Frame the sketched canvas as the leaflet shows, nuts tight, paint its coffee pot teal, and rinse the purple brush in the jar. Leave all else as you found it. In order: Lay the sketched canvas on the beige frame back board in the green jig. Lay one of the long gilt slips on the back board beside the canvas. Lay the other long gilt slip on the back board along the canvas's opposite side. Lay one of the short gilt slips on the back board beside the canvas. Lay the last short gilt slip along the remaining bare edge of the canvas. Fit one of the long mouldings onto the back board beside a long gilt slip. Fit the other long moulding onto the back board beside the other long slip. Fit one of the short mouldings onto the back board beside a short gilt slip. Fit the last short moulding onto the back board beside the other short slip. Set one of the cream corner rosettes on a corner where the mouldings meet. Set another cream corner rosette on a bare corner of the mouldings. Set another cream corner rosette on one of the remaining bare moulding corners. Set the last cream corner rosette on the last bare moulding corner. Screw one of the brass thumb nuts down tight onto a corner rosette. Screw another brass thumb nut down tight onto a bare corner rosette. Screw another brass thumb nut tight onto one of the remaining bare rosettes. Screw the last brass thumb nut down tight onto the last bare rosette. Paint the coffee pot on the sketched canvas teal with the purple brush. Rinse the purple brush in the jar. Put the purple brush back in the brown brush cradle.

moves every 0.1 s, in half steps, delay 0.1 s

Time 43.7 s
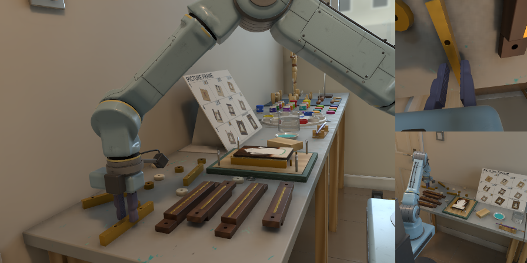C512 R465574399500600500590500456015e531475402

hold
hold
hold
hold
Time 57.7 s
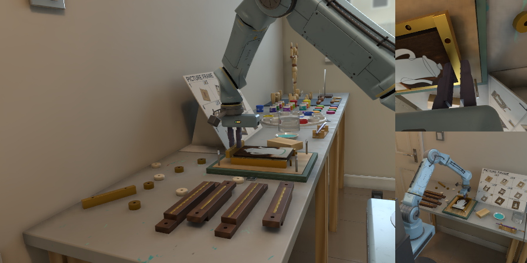C512 R525564489501600500410501544011e548467426

R500478500
R501488496
R505494489
R508498477
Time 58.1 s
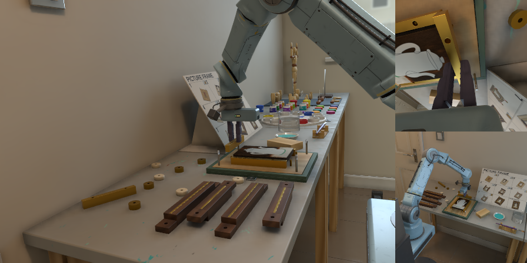C512 R525560489501600500410501544011e548465424

R508500475
R507500479
R505500489
hold
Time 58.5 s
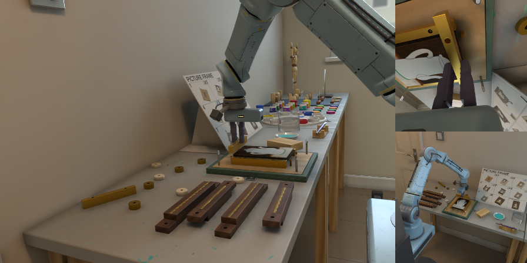C512 R526560484501600500410501544011e550463421

hold
R496500507
R494502517
R492506525
R491510527
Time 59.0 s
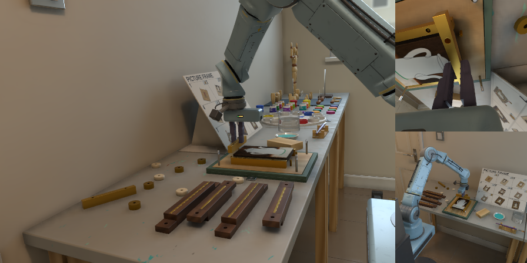C512 R526560486501600500410501544011e549463422

R496514517
R499518506
R500514500
R500512500
